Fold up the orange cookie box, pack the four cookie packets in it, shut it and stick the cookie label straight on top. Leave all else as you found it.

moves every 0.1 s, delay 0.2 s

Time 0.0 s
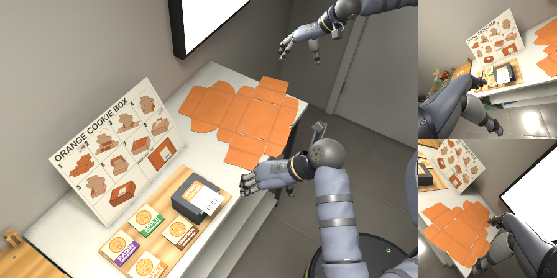C551 R572701499500600500403500525096t515488623i521606624m504606625r487607622l472604602e674651513 L534706376500600500597500475096t515512623i521394624m504394625r487393622l472396602e567687294

hold
R500498500 L500498500
R500492500e500492500 L500492500e500492500
R500483500e500483500 L500484500e500483500
R500476500e500478500 L501477500e500478500
R501473500e500477499 L501473499e500476501
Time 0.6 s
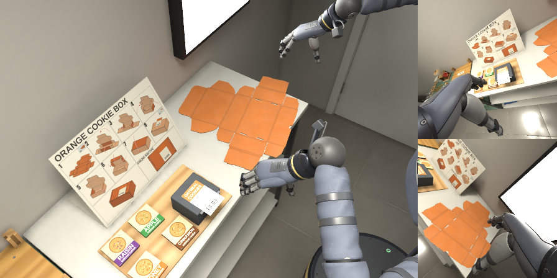C551 R572698499500600500403500525096t515488623i521606624m504606625r487607622l472604602e674647513 L534703376500600500597500475096t515512623i521394624m504394625r487393622l472396602e567684295

R501476499e500478499 L500475500e500477501
R500479499e500479500 L500479500e500480500
R500480500e500479500 L500480500e500480500
R500479500e500479500 L500479500e500479500
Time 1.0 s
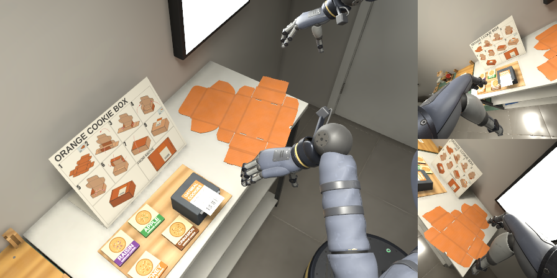C551 R572687499500600500403500525096t515488623i521606624m504606625r487607622l472604602e674638513 L535692376500600500597500475096t515512623i521394624m504394625r487393622l472396602e567674295

R500479500e500479500 L500479500e500479500
R500479500e500479500 L500479500e500479500
R500483500e500480501 L500483500e500481499
R500490500e500485501 L500490500e501486498
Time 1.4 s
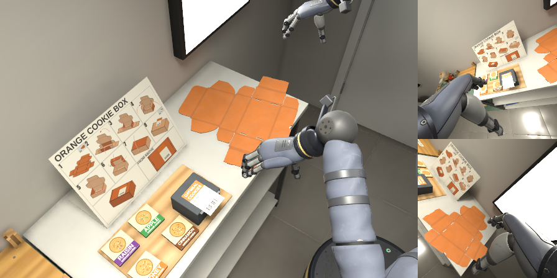C551 R572678499500600500403500525096t515488623i521606624m504606625r487607622l472604602e674629513 L535683376500600500597500475096t515512623i521394624m504394625r487393622l472396602e567665295

hold
hold
hold
hold
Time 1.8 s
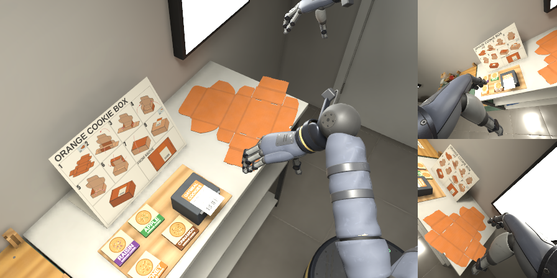C551 R572676499500600500403500525096t515488623i521606624m504606625r487607622l472604602e674625513 L535681376500600500597500475096t515512623i521394624m504394625r487393622l472396602e567661294

hold
B503500503
B514500511
B529501524
R494502500 L494502499 B543501536
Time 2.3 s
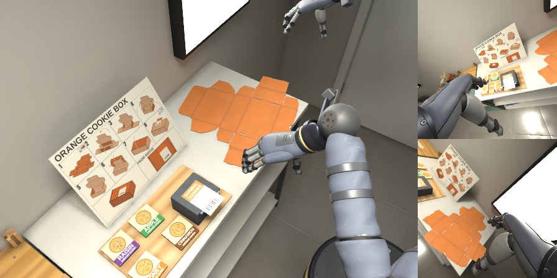C551 R571675499500600500403500525096t515488623i521606624m504606625r487607622l472604602e670625514 L534680375500600500597500475096t515512623i521394624m504394625r487393622l472396602e566661294

R490503499 B552502543
B555502546
B553502545
B546502537
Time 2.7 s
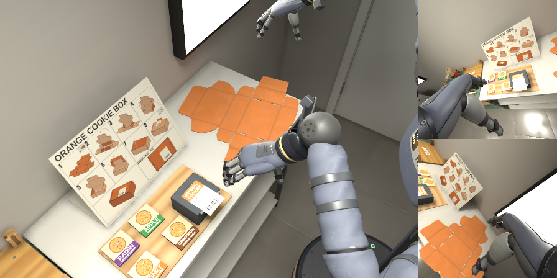C551 R545675493500600500401500516096t515488623i521606624m504606625r487607622l472604602e645625516 L520680366500600500599500484096t515512623i521394624m504394625r487393622l472396602e560661288

B533501527
B517501514
R506498502 L505497502 B505500499
B500500485
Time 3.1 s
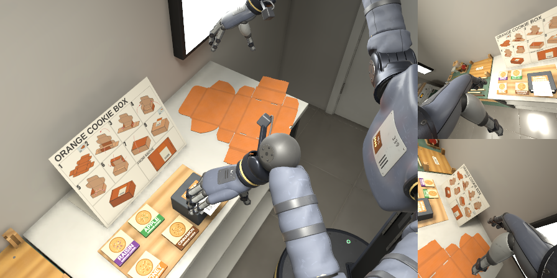C551 R511676480501600500400501504096t515488623i521606624m504606625r487607622l472604602e608625516 L501681352501600500600499496096t515512623i521394624m504394625r487393622l472396602e552661279

B499500469
R501500502 L500500502 B499500456
B500500444
R499501502 L498501502 B500500435
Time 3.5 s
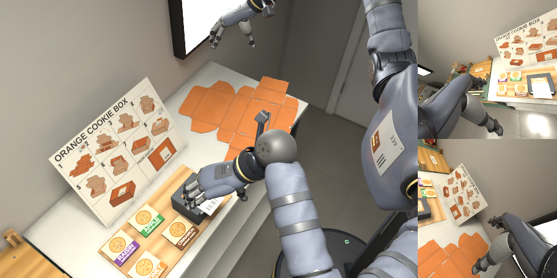C551 R517675485500600500400500508096t515488623i521606624m504606625r487607622l472604602e614625517 L501680357500600500600500492096t515512623i521394624m504394625r487393622l472396602e547661283

R501500502 B500500429
B500500427
B500500428
L500500500 B500500431
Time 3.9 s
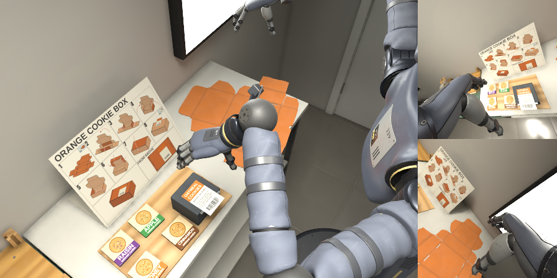C551 R536676506500600500404500526096t515488623i521606624m504606625r487607622l472604602e638625519 L497681383501600500596499474096t515512623i521394624m504394625r487393622l472396602e529661301

B500500438
B500500448
L500500499 B500500460
R500499498 L501499498 B500500474
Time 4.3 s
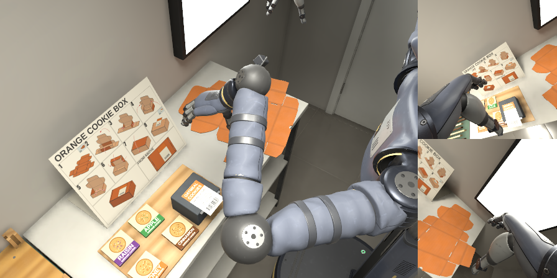C551 R562675524500600500411500546096t515488623i521606624m504606625r487607622l472604602e665626515 L499681412500600500589500454096t515512623i521394624m504394625r487393622l472396602e513661325

R499499498 B500500489
R497500498 L498500497
hold
hold
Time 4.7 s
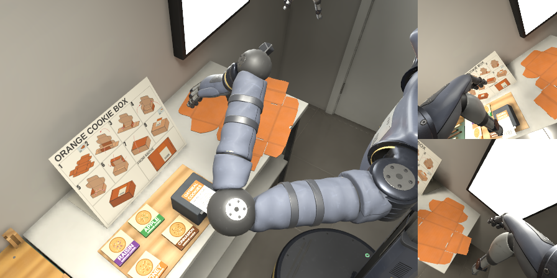C551 R574675529500600500415500553096t515488623i521606624m504606625r487607622l472604602e675625512 L502680423500600499585500447096t515512623i521394624m504394625r487393622l472396602e508661335

hold
hold
hold
hold
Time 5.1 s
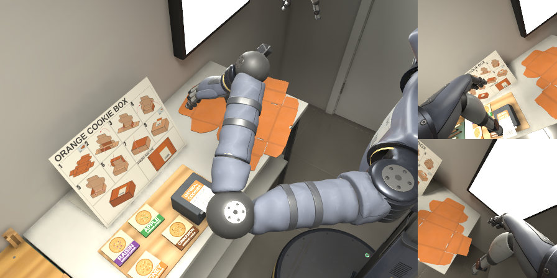C551 R573675529500600500415500553096t515488623i521606624m504606625r487607622l472604602e675625512 L501681422500600500585500447096t515512623i521394624m504394625r487393622l472396602e508661335

L500500499
hold
L500500500
R501500502
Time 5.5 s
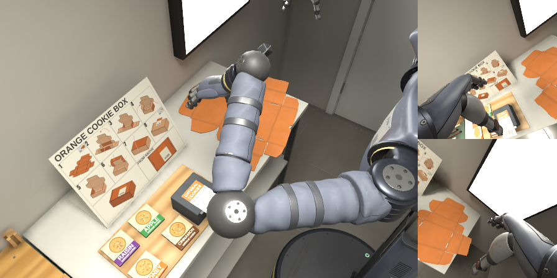C551 R573676529500600500415500553096t515488623i521606624m504606625r487607622l472604602e675625512 L501681422500600500585500447096t515512623i521394624m504394625r487393622l472396602e508661335

R503499507
R507499513501501501500
R511499520502502502500
R514500527503503502500
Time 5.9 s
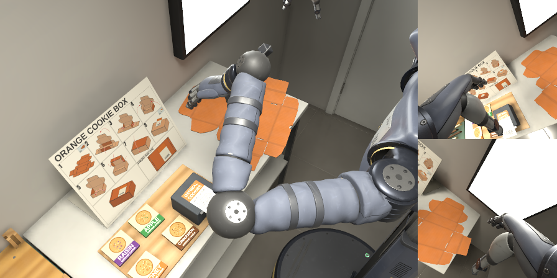C551 R574675530500600500415500553096t515488623i521606624m504606625r487607622l472604602e675626512 L501681422500600500585500447096t515512623i521394624m504394625r487393622l472396602e508661335

R518502533503503502500e516526507
R522506538503503502500
R525511541503503502500
R526517542503503501500
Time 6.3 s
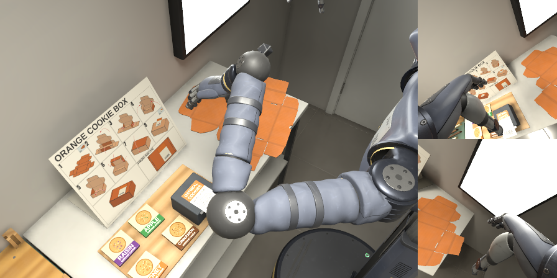C551 R581676543497600504417495556096t515488623i521606624m504606625r487607622l472604602e683637515 L501681422500600500585500447096t515512623i521394624m504394625r487393622l472396602e508661335

R526525542502503500500e512546507
R525533539501503499500e508552507
R522541535500502498500
R516548530499500497500
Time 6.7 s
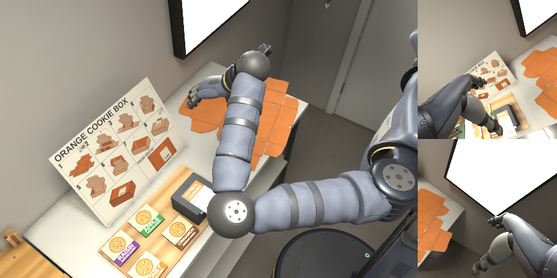C551 R590683559495600507420492559096t515488623i521606624m504606625r487607622l472604602e688651517 L501681422500600500585500447096t515512623i521394624m504394625r487393622l472396602e508661335

R509554523498498495500e490555503
R501558516498496494500e482557502
R491560507498494494500e475556501
R483560499498492493500e469552499
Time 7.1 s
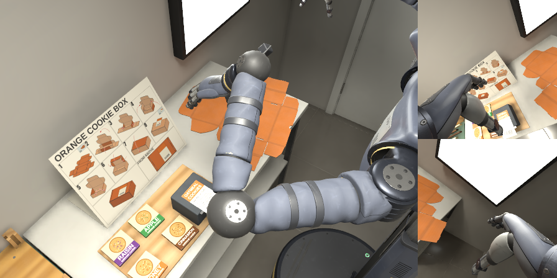C551 R598703572499600505420496560096t515488623i521606624m504606625r487607622l472604602e686675519 L501681422500600500585500447096t515512623i521394624m504394625r487393622l472396602e508661335

R475556492498490493500e464547497
R468552486498488493500e460541496
R463547481498487493500e458536494
R460540477499486494500e457530493
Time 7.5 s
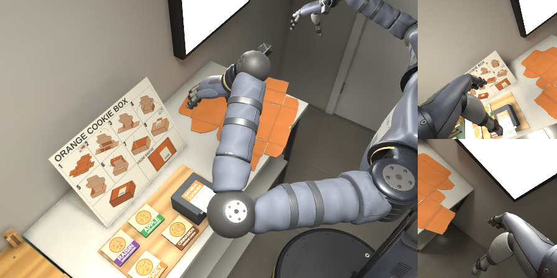C551 R592728573508600502414506550096t515488623i521606624m504606625r487607622l472604602e673698519 L501680422500600500585500447096t515512623i521394624m504394625r487393622l472396602e508661335

R459532475499486494500e458524492
R461526474500486494500e460519491
R463520475501487495500e464515491
R467514477501488496500e469511491
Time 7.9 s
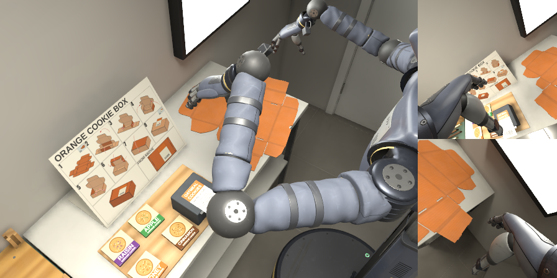C551 R573748562519598502406518529096t515488623i521606624m504606625r487607622l472604602e651713515 L501681422500600500585500447096t515512623i521394624m504394625r487393622l472396602e508661335

R473510480501490497500e474508492
R479507484501492498500e480506494
R485504488501495499500e486504495
R492501493500497499500
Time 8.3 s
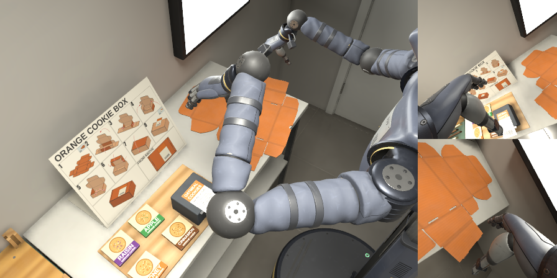C551 R560753553524597507404523513096t515488623i521606624m504606625r487607622l472604602e639717512 L501681422500600500585500447096t515512623i521394624m504394625r487393622l472396602e508661335

R497500498
hold
hold
hold
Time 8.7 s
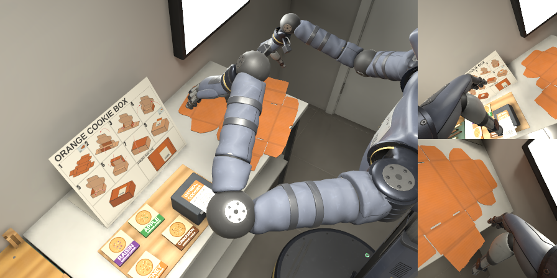C551 R557754551525596508403524509096t515488623i521606624m504606625r487607622l472604602e636717511 L501681422500600500585500447096t515512623i521394624m504394625r487393622l472396602e508661335

L500500501
L499504504
L497512510499501500500e498509511
L495521517498502500500e496520519
R500500500e500499499 L494530525497503499500e496526526
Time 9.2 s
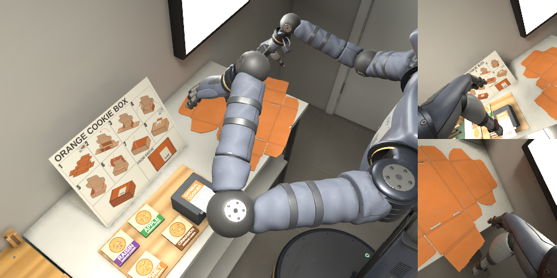C551 R557754551525596508403524509096t515488623i521606624m504606625r487607622l472604602e636717511 L501682423500600500585500447096t515512623i521394624m504394625r487393622l472396602e508662335

Re501498499 L496539530496503499500e498532531
L499549533496503499500e501541536
L503555535496503499500e505546535
L508561534496503498500e511551536
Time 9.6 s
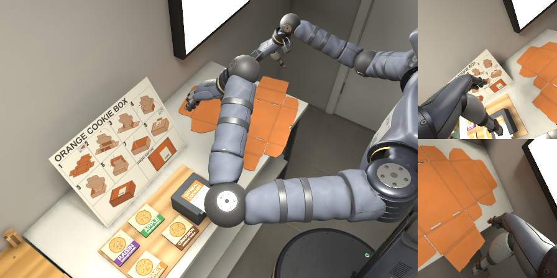C551 R557754551525596508403524509096t515488623i521606624m504606625r487607622l472604602e637717511 L499696434501600494582496443096t515512623i521394624m504394625r487393622l472396602e507672346

L514565532495503497500e518556536
L520567528495502496500e524556532
L524565524495502496500e528552528
L527559519495502497500e530547523
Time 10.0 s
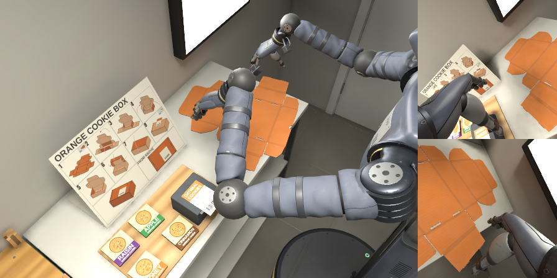C551 R557754551525596508403524509096t515488623i521606624m504606625r487607622l472604602e637717511 L504726450506599486579486440096t515512623i521394624m504394625r487393622l472396602e514700365

L527551515496502497500e530540519
L525542510496501497500e527532514
L520532506497501498500e521523510
L513520504498500499500e514514506
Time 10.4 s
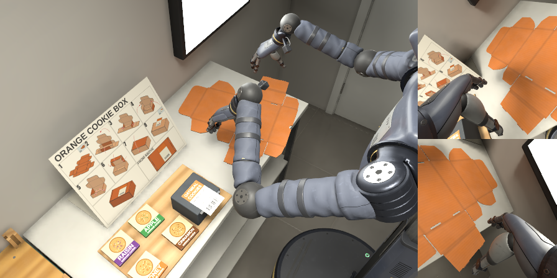C551 R557754551525596508403524509096t515488623i521606624m504606625r487607622l472604602e637717511 L515747456511597479577479440096t515512623i521394624m504394625r487393622l472396602e524714372

L506508502e507506503
L502502500
hold
hold
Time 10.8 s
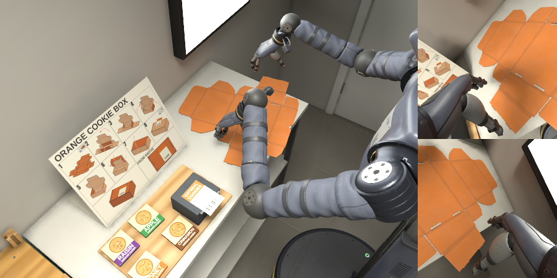C551 R557754551525596508403524509096t515488623i521606624m504606625r487607622l472604602e637717511 L519754457512596477576476440096t515512623i521394624m504394625r487393622l472396602e530721375

R500502500 L500501500
R500511500 L500510500
R500520500 L500520500500501500500
R500525500501500501500 L500525499
R500524500 L499524499
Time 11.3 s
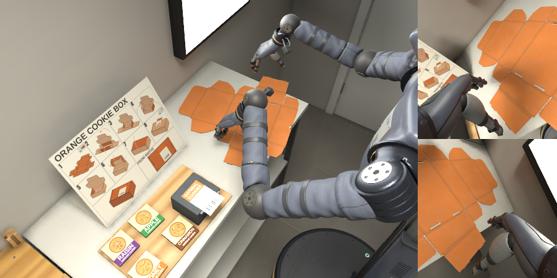C551 R557757551525596508403524509096t515488623i521606624m504606625r487607622l472604602e637719510 L519757457512597477576476440096t515512623i521394624m504394625r487393622l472396602e531722374

R501516499 L500515499
hold
L500500500
hold
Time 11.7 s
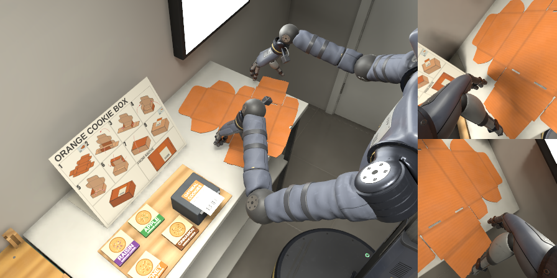C551 R557765551524597509403524509096t515488623i521606624m504606625r487607622l472604602e637721509 L519765457512596476576476439096t515512623i521394624m504394625r487393622l472396602e533724373

hold
R500502500 L500502500
R500505500 L500504500
R500506500 L500506500
R500506500 L500506500
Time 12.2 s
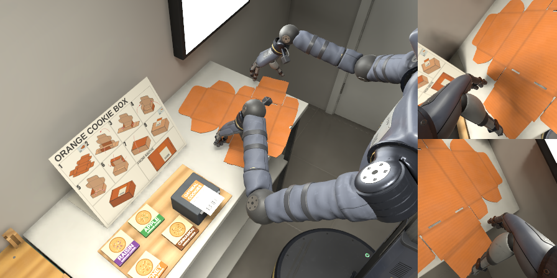C551 R557766551524597509403523509096t515488623i521606624m504606625r487607622l472604602e637721509 L519766457512597477576476439096t515512623i521394624m504394625r487393622l472396602e533724373

R500506500 L500506500
R499506500 L500506500
R499505500 L500506500
R500505500 L500506500
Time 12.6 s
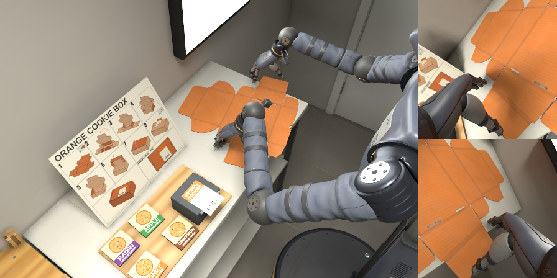C551 R557769551524597509403523509096t515488623i521606624m504606625r487607622l472604602e637721508 L519768457512597477576476439096t515512623i521394624m504394625r487393622l472396602e534725373

R500506500 L500505500
R500506500 L500505500
R500505500 L500506500
R500506500 L500506500
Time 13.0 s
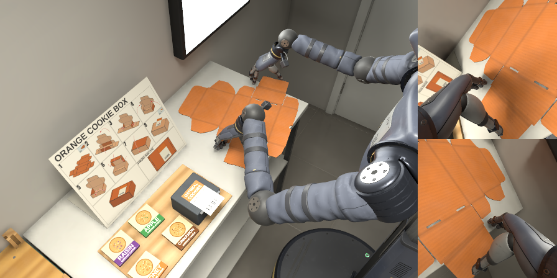C551 R557771551524597509403523509096t515488623i521606624m504606625r487607622l472604602e637722508 L519771457512596477576476439096t515512623i521394624m504394625r487393622l472396602e534726373

R500508500 L500508500
R500500501 L499500500
hold
Rm500501500
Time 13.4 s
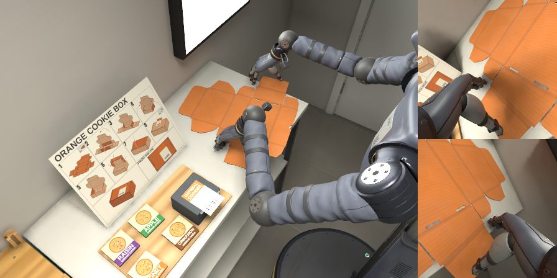C551 R556772551523597510403522509096t515488623i521606624m504605625r487607622l472604602e637722507 L519772457510597478576478439096t515512623i521394624m503395625r487393622l472396602e535726373

hold
hold
Lm500499500
R501501498 L502501500
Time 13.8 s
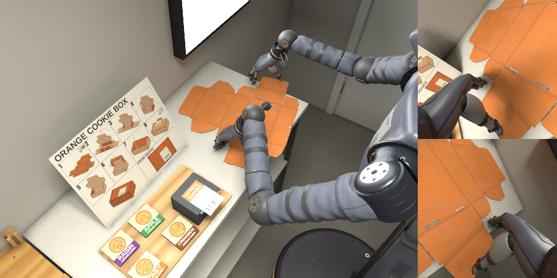C551 R557771551524597509403523509096t515488623i521606624m504606625r487607622l472604602e637722507 L519771457511597477576477439096t515512623i521394624m504394625r487393622l472396602e535726373

R505501494499500499500 L505501500
R507501490499500498500m501501501 L507501501500499499500
R507501488m501500501 L508501501
R508501487500502499500m501499501 L508501501499500499500m501501501
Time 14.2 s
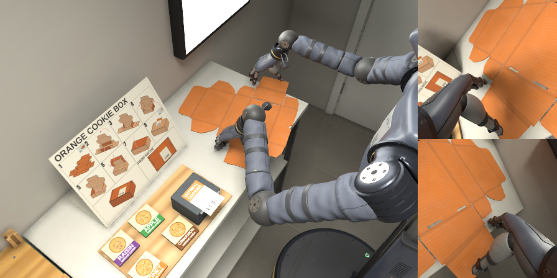C551 R557771550524597509403523509096t515488623i521606624m503607625r487607622l472604602e638722507 L520771457511597477576477440096t515512623i521394624m503393625r487393622l472396602e535726373

R512502484499503499500 L508501501499501499500
R515502480499504499500m501498500 L508501498499502499500
R517502478499504499500 L507502491500504499500m502502501
R518502477500505499500m501498500 L505502486500505499500
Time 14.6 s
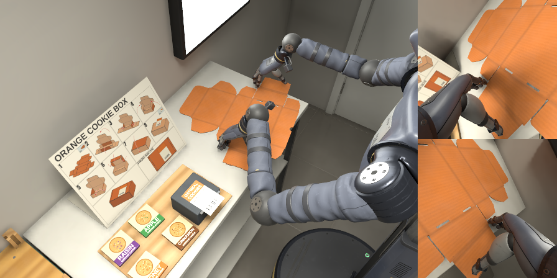C551 R561771544525597508404524511096t515488623i521606624m503608625r487607622l472604602e643725506 L523771458512597477576476440096t515512623i521394624m503392625r487393622l472396602e536727373

R518501476499505499500 L505502483499506499500m501503501
R518501476499504499500i502500500m501498500 L505502483499506499500
R518501477499504499500m500499500 L504502483499506499500i502499500m499504500
R518501477499505499500i503500500 L504502483499506499500
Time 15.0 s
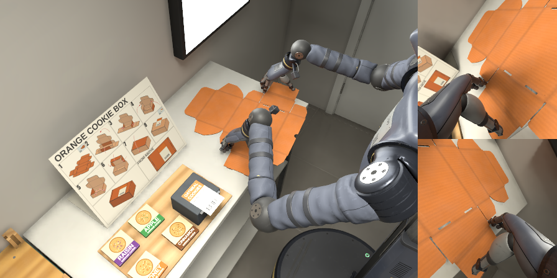C551 R568771535525597506405524519096t515488623i519606624m504606625r487607622l472604602e653727503 L525771453510597476572476435096t515512623i520395624m505392625r487393622l472396602e535728368

R518501477500505499500m499501500 L505502483500506499500
R517501477500504499500i503499501 L505501483500506499500
R516501478499504499500 L505501484499506499500
R514501481499504499500 L504501486499505499500
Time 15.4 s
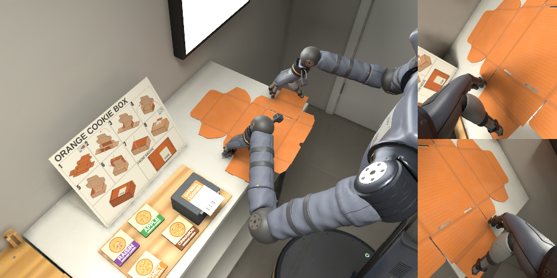C551 R576771526526597505406524526096t515488623i521606624m504606625r487607622l472604602e662729500 L526771446508597475567476429096t515512623i521394624m504395625r487393622l472396602e534729360

R511501485499503499500 L503501490500504499500m499500500
R507501490i501500500 L502501493
R503501495 Lm499499501
R501501498500500499500
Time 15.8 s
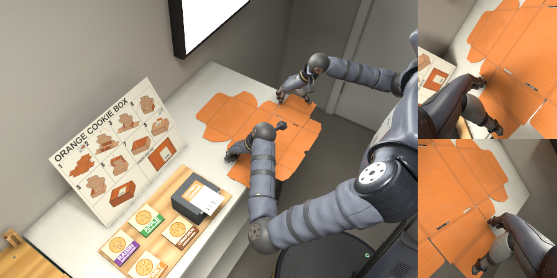C551 R582771517526596502408524531096t515488623i522604625m504606625r487607622l472604602e670730496 L528771440507597475561476424096t515512623i521394624m504395625r487393622l472396602e533729353

Ri501502499 Lm500499500
hold
R499496502i500502499 L498500499m500498500
R498487507i500503499 L494497499499501500500m500498500
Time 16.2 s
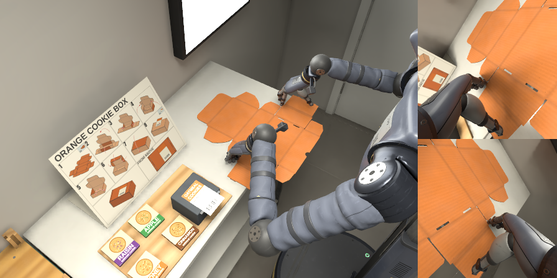C551 R582771517527596503408524531096t515488623i522604625m504606625r487607622l472604602e670730496 L528771439507597475561476424096t515512623i521394624m504395626r487393622l472396602e533729353

R496473510499501501500 L491488499
R494460510497501502500 L492475500i499500500
R491460510493502505500i499501499 L496466501501500500500e489488505
R487475511489503508500 L502463503502501501500e490489506
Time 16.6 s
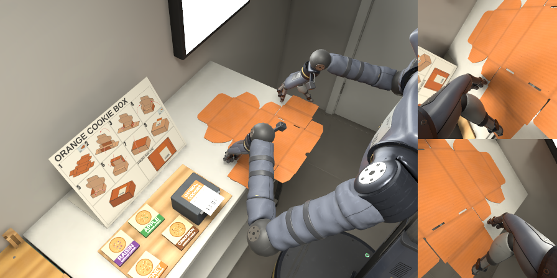C551 R582765519526596502408525532096t515488623i522605625m504606625r487607622l472604602e668729499 L526769439507596474560475424096t515512623i522394624m504393626r487393622l472396602e532728353

R484492512486504510500 L511469507504502503500e495494507
R482502512485505511500i500503499 L522482512507503506500
R482506512485505512500 L529495515509504508500
R483509511485505512500 L532503516510504509500
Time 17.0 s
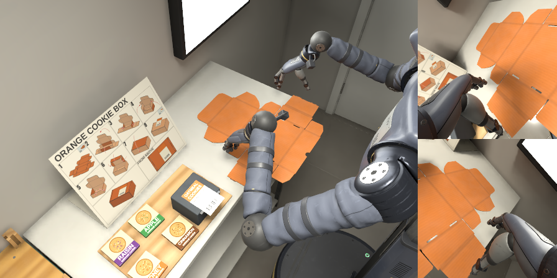C551 R576754523516598487407520532096t515488623i521602625m504606625r487607622l472604602e664727502 L527755440505597477560479422096t515512623i521395624m504393626r487393622l472396602e529724355

R483509511485505511500 L533506517510504509500
R483509511485505511500 L533507516510505508500
R482510511485505512500 L532507516510505508500
R482510511485505512500 L531507516510504509500e514511507
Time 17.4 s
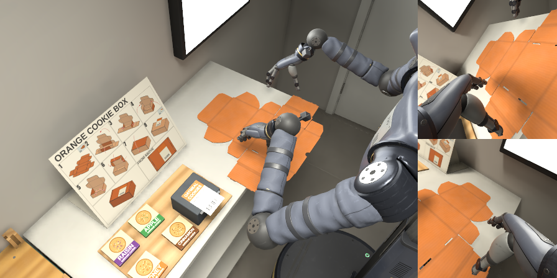C551 R568757527498593464407511535096t515488623i521604625m504606625r487607622l472604602e658730499 L540755448491599491556498417096t515512623i521394624m504393626r487393622l472396602e534728357

R483510510485505511500 L532507516510504509500
R483510510485505511500 L532507516510505508500
R483510510486505511500 L532508516510505508500m500501500
R482510510486505511500 L531508516510504509500
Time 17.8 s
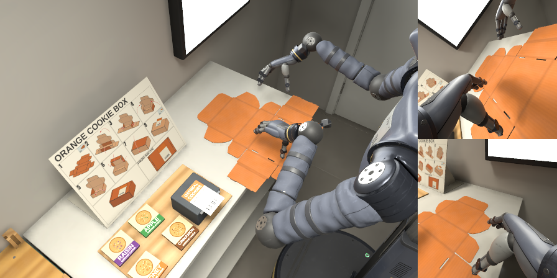C551 R558762531477578442409504541096t515488623i521605625m504606625r487607622l472604602e648733497 L555758456477597509549520415096t515512623i521394624m504393626r487393622l472396602e542735361

R482511510485505511500 L532508516510504509500e517509510
R482511511485505511500 L532507516510505508500e516507510
R486509508488504509500 L525506513508504507500e513506508
R493505504494502505500 L513503506
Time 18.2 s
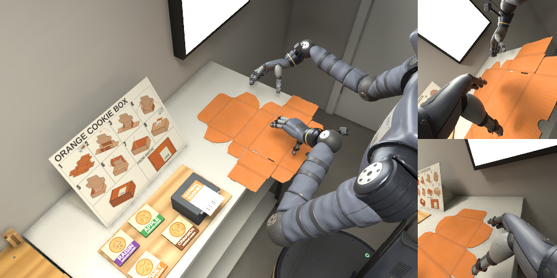C551 R550765535461559429412498547096t515488623i521605625m504606625r487607622l472604602e636732497 L568761464466590525539538416096t515512623i521394624m504394626r487393622l472396602e550739365

hold
L500500499
hold
hold
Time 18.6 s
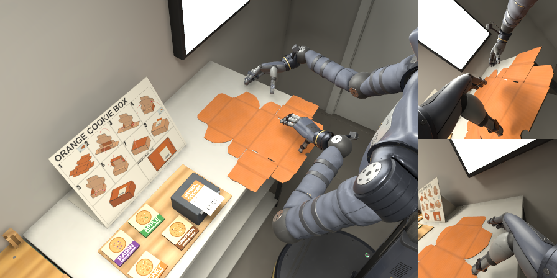C551 R547767537455550425413496549096t515488623i521605625m504606625r487607622l472604602e633731498 L573762467462587531535544418096t515512623i521394624m504394626r487393622l472396602e552740366

hold
L499500500
hold
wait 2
Lt503498501i500498499m500499500
